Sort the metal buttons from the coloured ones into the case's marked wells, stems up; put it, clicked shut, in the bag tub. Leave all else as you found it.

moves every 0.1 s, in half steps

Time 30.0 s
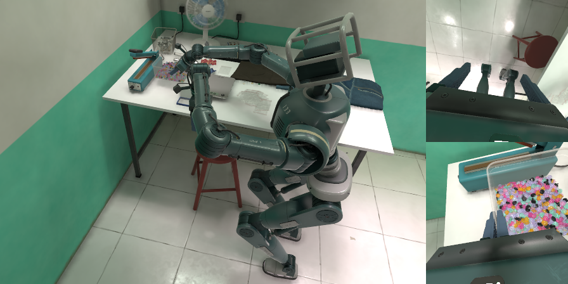C543 R448711612433571522525493597003e560667592 L493686481500600500529500596110e504643408

hold
hold
hold
hold
R500496500
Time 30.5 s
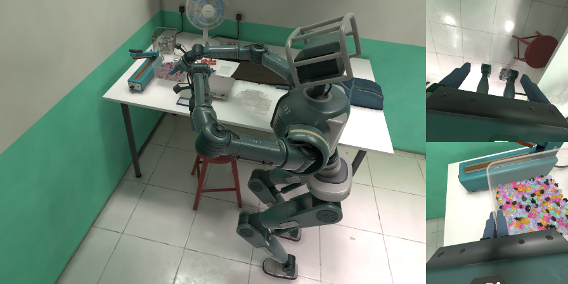C543 R448711612433571522525493597003e560667592 L493686481500600500529500596110e504643408

R500494500506500501500
hold
hold
hold
hold
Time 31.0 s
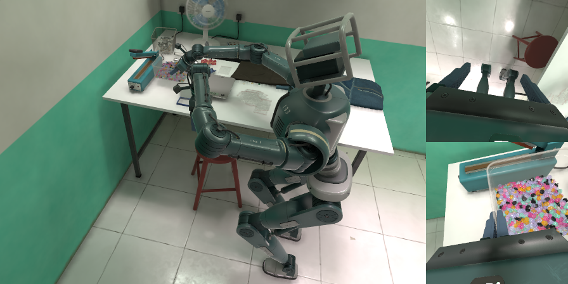C543 R448711612433571523524492597003e560666592 L493686481500600500529500596110e504643408

hold
hold
hold
hold
hold
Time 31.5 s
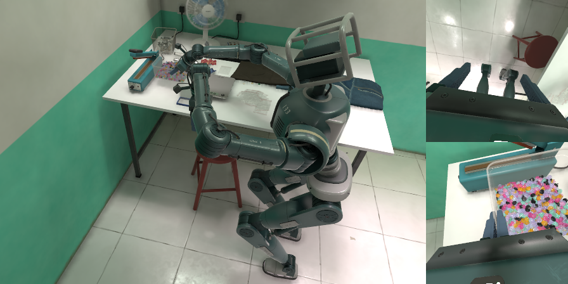C543 R448711612433571523525492597003e560666592 L493686481500600500529500596110e504643408

hold
hold
hold
hold
hold
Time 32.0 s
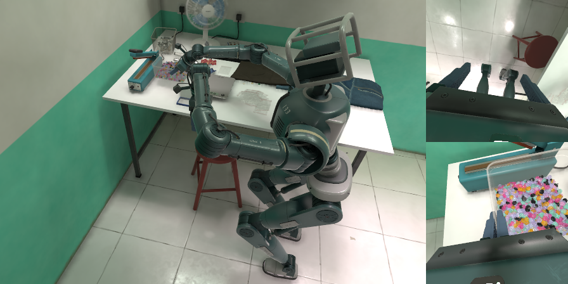C543 R448711612433571523525492597003e560666592 L493686481500600500529500596110e504643408

hold
hold
hold
hold
hold
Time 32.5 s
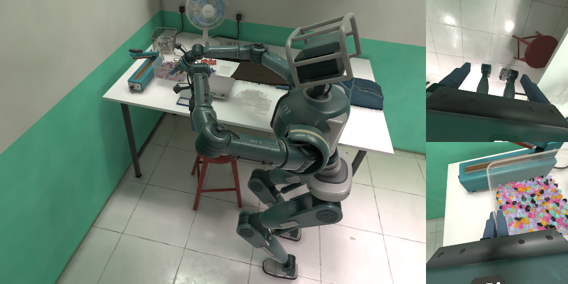C543 R448711612433571523525492597003e560666592 L493686481500600500529500596110e504643408

hold
hold
hold
hold
hold
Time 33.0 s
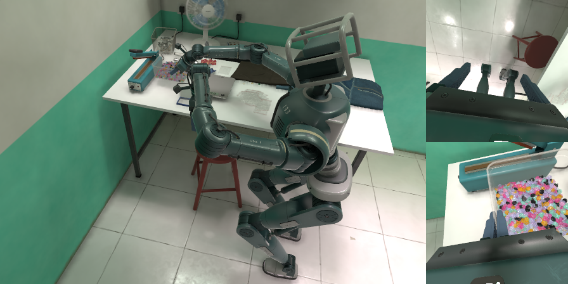C543 R448711612433571523525492597003e560666592 L493686481500600500529500596110e504643408

hold
hold
hold
hold
hold
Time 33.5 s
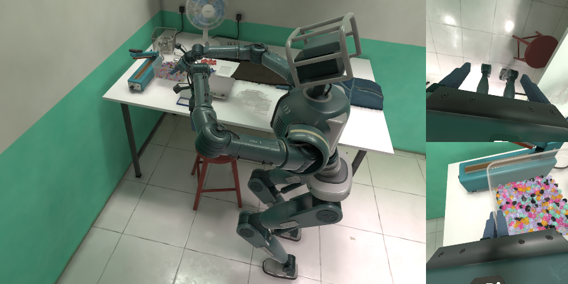C543 R448711612433571523525492597003e560666592 L493686481500600500529500596110e504643408

hold
hold
hold
hold
hold
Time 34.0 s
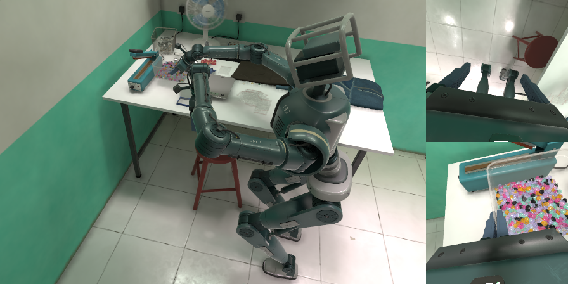C543 R448711612433571523525492597003e560666592 L493686481500600500529500596110e504643408

hold
hold
hold
hold
hold
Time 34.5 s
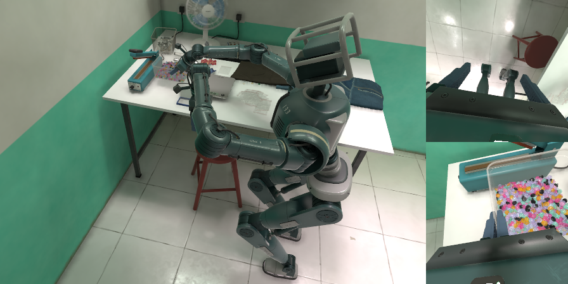C543 R448711612433571523525492597003e560666592 L493686481500600500529500596110e504643408

hold
hold
hold
hold
hold
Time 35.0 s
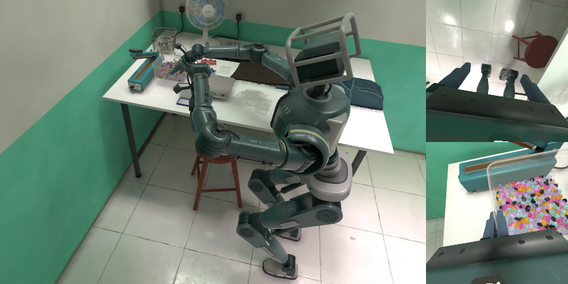C543 R448711612433571523525492597003e560666592 L493686481500600500529500596110e504643408

hold
hold
hold
hold
hold
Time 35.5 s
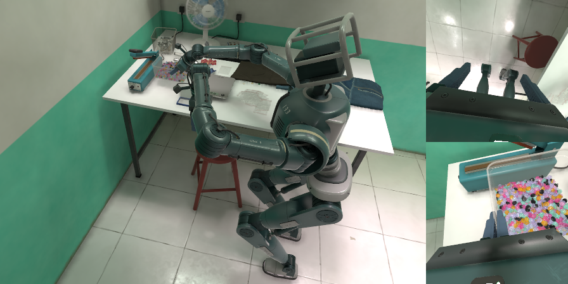C543 R448711612433571523525492597003e560666592 L493686481500600500529500596110e504643408

hold
L477518553525498502500
L453536609551496505500
L437540636566494507500
R502496496 L426530645576492512500
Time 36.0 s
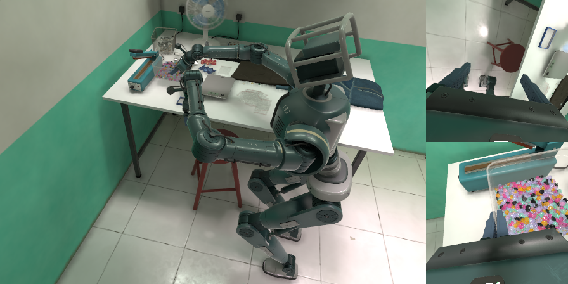C543 R448711612433571523525492597003e560666592 L482693504496593536526466590110e501652411

R507486474503496500500 L418516645582492517500e486574514
R512476443503490500500 L412504638585490520500
R521464410503484500500 L411490621589490525500
R528458393503484500500e526466515 L415480597588488528500
R531456388501484502500 L423472567587488532500
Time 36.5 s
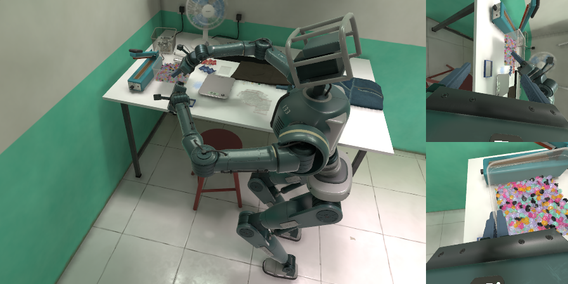C543 R453703591431570516515492599003e565661595 L459692536476539589533417545110e499674416

R533458389501486502500 L437468543582488533500e512584514
R529470413502488499500 L458474515564488530500e504520505
R521476438 L475484495545490522500e497486503
R516482453503494500500 L483486486535492517500e501510502
R513482453 L491490486533496517500e507536505
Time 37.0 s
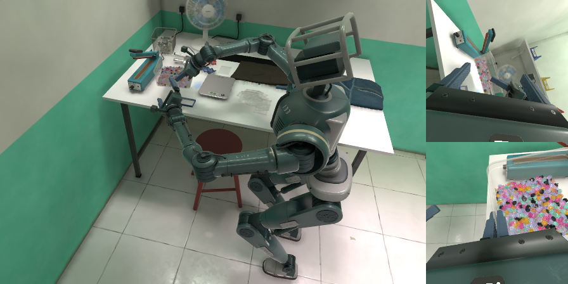C543 R460697572430571511507492599003e567656596 L451687538465487593550413507110e500683418

R514482454501494502500 L493492488531496516500e509538508
R523474434501492502500 L501492473542494522500e513550510
R534464406503490500500 L516494447558490532500e521570509
R540458383503488500500 L537506420569490539500e529582510
R542456376501488502500 L555516404570492540500e535580510
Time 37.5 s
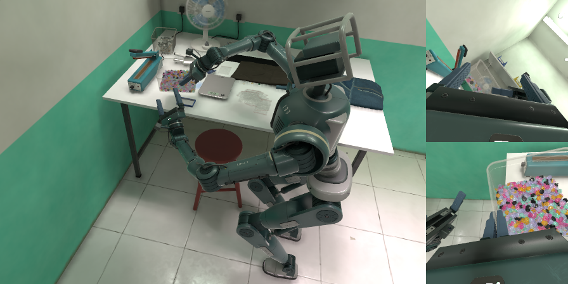C543 R468689549430571505500492600003e566651594 L455686524470437572571435473110e504699420

R543458380501488502500 L570526400563494538500e536572509
R546458378503488500500 L580538394559494534500e538566508
R546458378504488502500 L585544395554496530500e536558506
R549460378503488503500 L583548402547498528500e535550507
R549462381501488502500 L559538430535500520500e525534508
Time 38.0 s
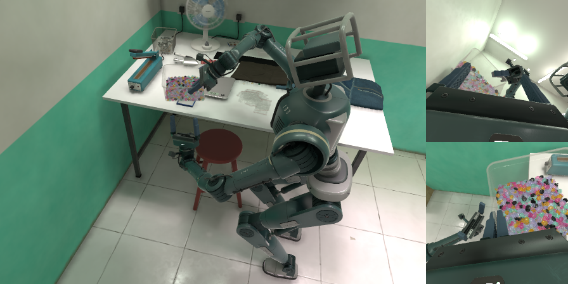C543 R481678517429571499491492599003e558642584 L476697498491406533586476455110e514715421

R550460380501490502500 L530518467
R550462380503490500500
R552462381501490502500e470454426
R543468399501490502500e479460434
R533476428e487472451
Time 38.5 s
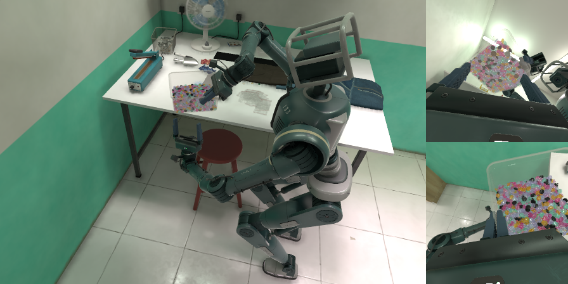C543 R493670489430571493483493598003e550631566 L478698496493404528586480454110e515717422

R518486462504496502500e494484471
R506492485e498492488
Re500498500
hold
hold
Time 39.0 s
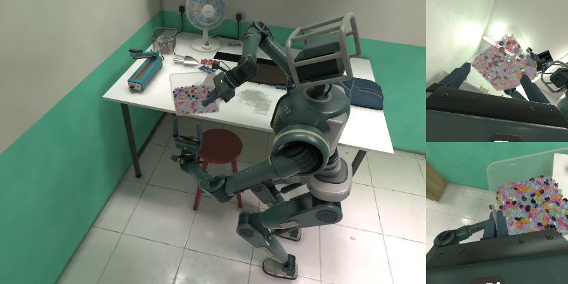C543 R495668484430571492481492598003e549629562 L478698496493404529586480454110e515717422

hold
hold
hold
hold
R501498502503500503500
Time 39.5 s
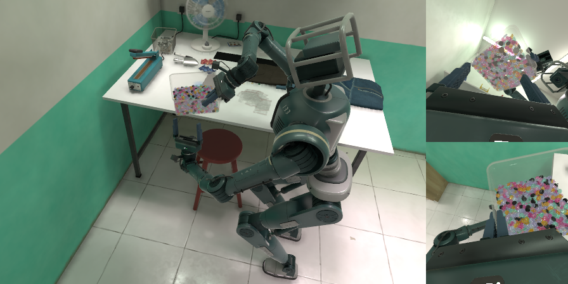C543 R495668484430571492481492598003e549629562 L478698496493404529586480454110e515717422

hold
hold
R500498500501500502500
hold
hold
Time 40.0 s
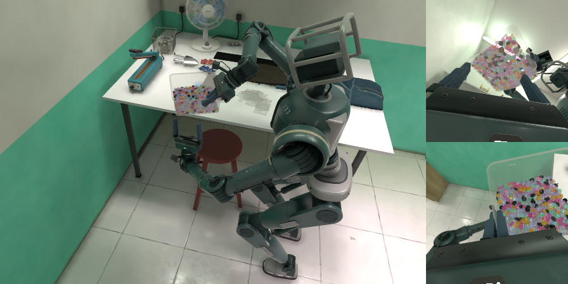C543 R495668484430571492481493598003e549629562 L478698496493404529586480454110e515717422

hold
hold
hold
hold
hold
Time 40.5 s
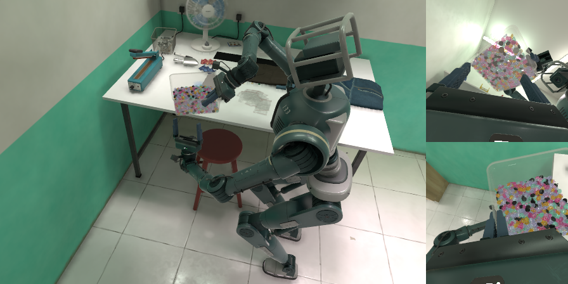C543 R495668484430571492481493598003e549629562 L478698496493404529586480454110e515717422

hold
hold
hold
hold
hold
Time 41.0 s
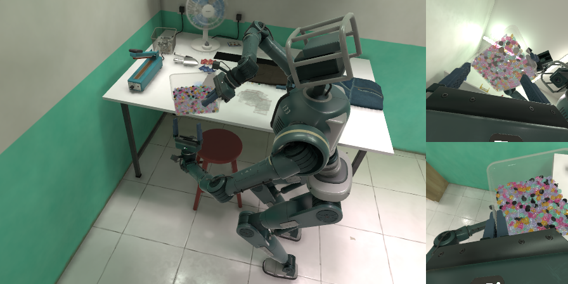C543 R495668484430571492481493598003e549629562 L478698496493404529586480454110e515717422

hold
hold
hold
hold
hold
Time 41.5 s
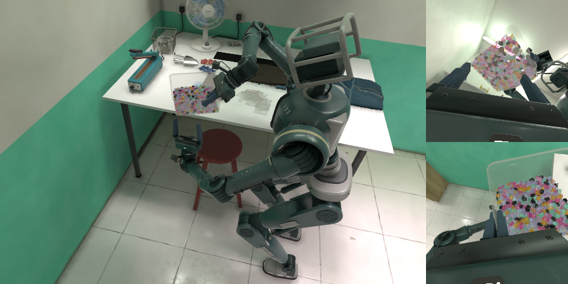C543 R495668484430571492481493598003e549629562 L478698496493404529586480454110e515717422

hold
hold
hold
hold
hold
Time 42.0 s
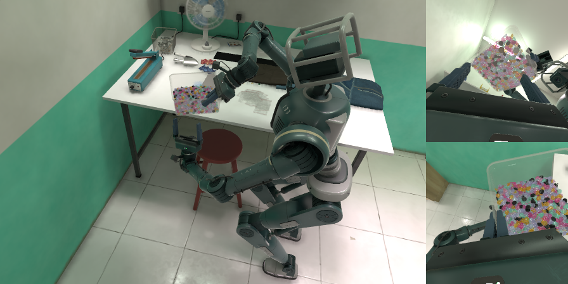C543 R495668484430571492481493598003e549629562 L478698496493404529586480454110e515717422

hold
hold
hold
hold
hold
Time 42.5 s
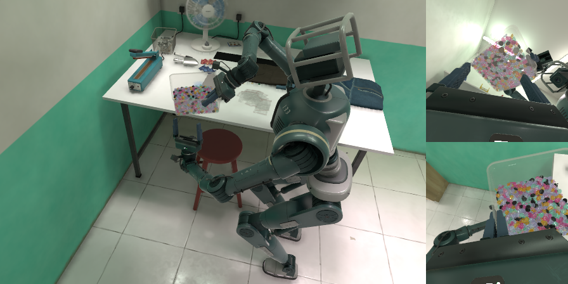C543 R495668484430571492481493598003e549629562 L478698496493404529586480454110e515717422

hold
hold
hold
hold
hold
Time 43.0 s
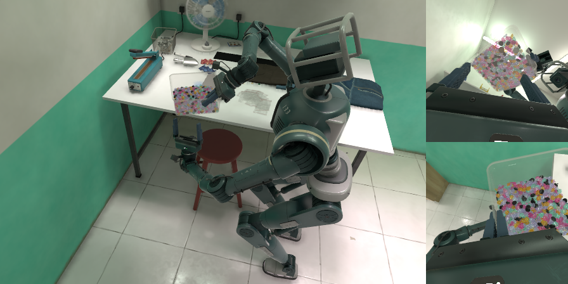C543 R495668484430571492481493598003e549629562 L478698496493404529586480454110e515717422

hold
hold
hold
hold
hold
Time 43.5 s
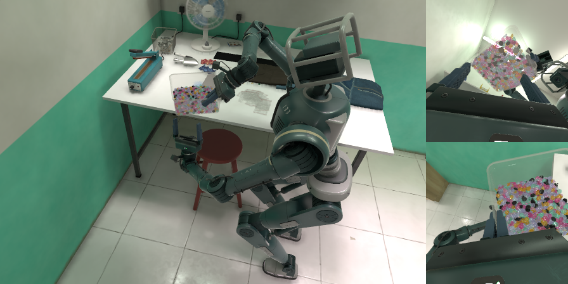C543 R495668484430571492481493598003e549629562 L478698496493404529586480454110e515717422

hold
hold
hold
hold
hold
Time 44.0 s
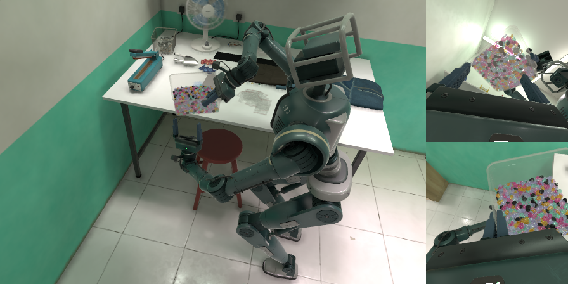C543 R495668484430571492481493598003e549629562 L478698496493404529586480454110e515717422

hold
hold
hold
hold
hold
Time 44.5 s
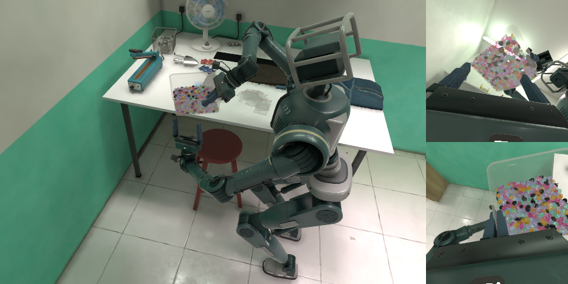C543 R495668484430571492481493598003e549629562 L478698496493404529586480454110e515717422

hold
hold
hold
hold
hold
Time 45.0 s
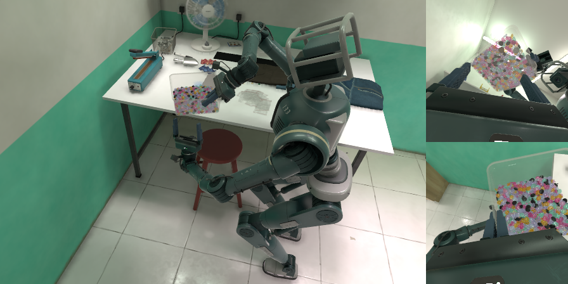C543 R495668484430571492481493598003e549629562 L478698496493404529586480454110e515717422

hold
hold
hold
hold
hold
